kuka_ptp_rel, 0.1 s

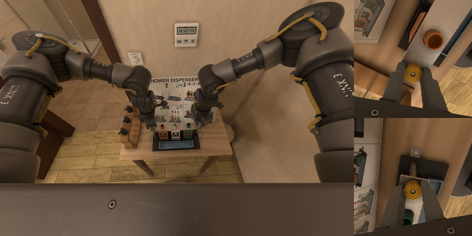R joints 102 11 -126 111 -55 0 -111, 454 -114 940, 0 0 -100, -88 -47 0, 24. L joints 94 17 -113 113 -68 -4 113, 441 129 939, 0 0 -100, -95 -32 0, 23. Torso joints 812. Base. Head 0 56. Camera 121 0 1495, 56 0 -83, 0 -100 0

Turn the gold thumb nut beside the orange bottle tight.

R: PTP_REL {A1 -0.78, A2 0.41, A3 1.23, A4 -0.21, A5 -1.35, A6 -0.26, A7 11.52}
R: GRIP(0.0)
L: PTP_REL {A1 0.47, A2 -0.20, A3 -0.83, A4 0.07, A5 0.85, A6 0.11, A7 -11.68}
L: GRIP(0.4)
